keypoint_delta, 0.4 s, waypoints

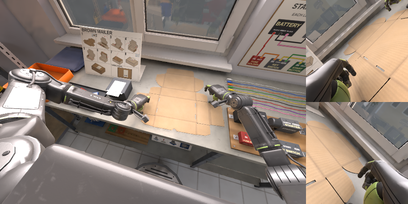R 343 573 457, -6 94 32, -20 -33 92, 42, tips 15 7 117, 15 85 118, 6 44 75, -10 40 66, -22 40 60. L -47 576 376, 12 97 22, -45 25 -86, 41, tips 16 -9 118, 15 -85 118, 6 -44 74, -10 -40 66, -22 -39 60. Base. Head 16 54. Camera 594, 0 81 58, 100 0 0

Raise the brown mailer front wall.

R495502473501501496499499504t500499501m500500500r500500500l501499499 L488500506499501497503499505t498501500i500500500m500500500r500500500l500500500 B500500500
